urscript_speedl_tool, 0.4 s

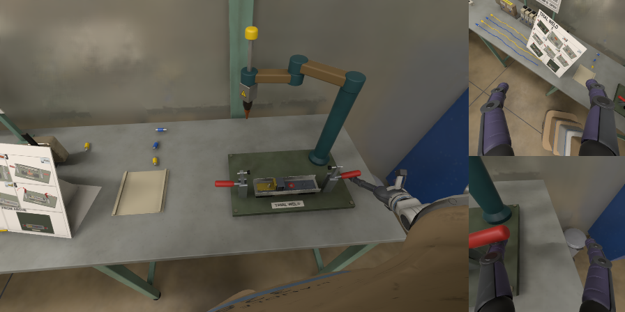R 470 629 424, 11 53 84, 99 0 -13, 126, tips 0 -75 146, 0 74 147. L -539 206 -9, -32 73 60, 76 -17 63, 126, tips 0 75 146, 0 -74 147. Base. Head -28 50. Camera 1558, 0 77 64, 100 0 0

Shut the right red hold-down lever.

speedl(in_tool([0.102, -0.065, -0.080, 0.00, 0.00, 0.00]), a=5) # right
rq_move(0) # right
set_thumb([0.000, 0.000, 0.000]) # right
set_index([0.000, 0.000, 0.000]) # right
speedl(in_tool([-0.001, -0.001, -0.002, 0.00, 0.00, 0.00]), a=5) # left
rq_move(0) # left
set_thumb([0.000, 0.000, 0.000]) # left
set_index([0.000, 0.000, 0.000]) # left
set_base([0.000, 0.000, 0.000])
set_head([0.00, 0.00])
